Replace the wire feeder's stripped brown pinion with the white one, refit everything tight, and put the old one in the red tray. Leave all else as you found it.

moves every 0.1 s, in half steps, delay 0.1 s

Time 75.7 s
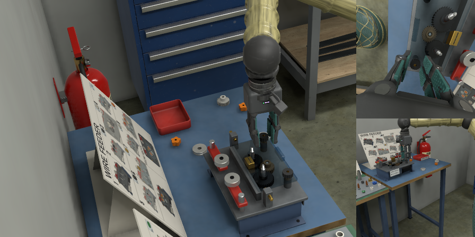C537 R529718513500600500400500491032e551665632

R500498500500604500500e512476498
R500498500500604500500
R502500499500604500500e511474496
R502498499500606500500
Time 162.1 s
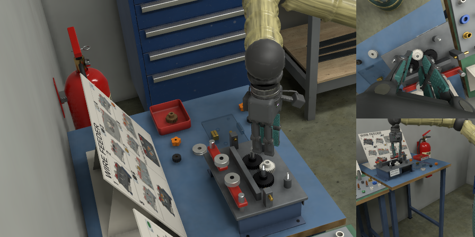C537 R529710499500600500454500411027e548667617

R478496620502540499500e514516607
R476510627499542498500e518522614
R477526622500544500500e519530609
R479556609502544499500e518542599
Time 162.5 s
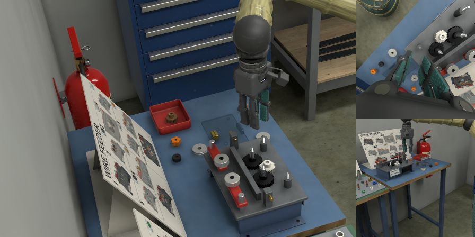C537 R524708523500600499431499428027e551669639

R480580598502544499500e517548589
R482590591502542499500e519548582
R485584582502540499500e518548574
R490574568502534499500
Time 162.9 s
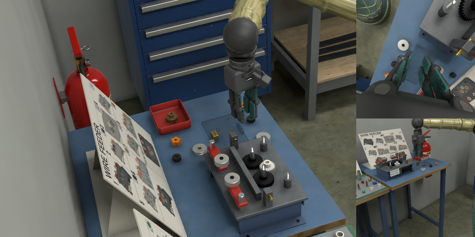C537 R520723545500600500411500454027e555679659

R492554549500524500500
R497524524500512500500
R500504506
hold
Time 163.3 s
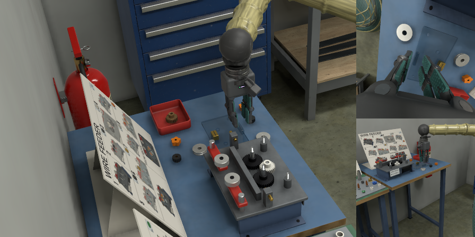C537 R518735556500600499404500471027e558685669

hold
R500516500
R501534498
R501538498
